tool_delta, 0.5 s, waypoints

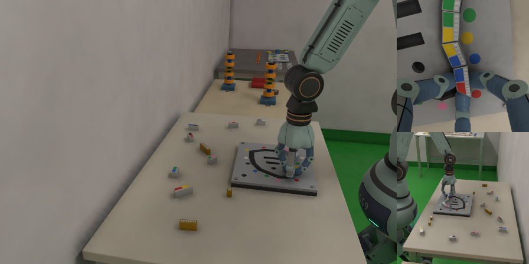R 254 451 763, 2 100 5, 58 3 -82, 13, tips 0 -16 145, 13 7 146, -12 6 145. Base. Camera 484, 0 40 92, 100 0 0

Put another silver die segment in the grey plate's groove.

R500500501500500500507t500495500i504502500m496503500 B500500500
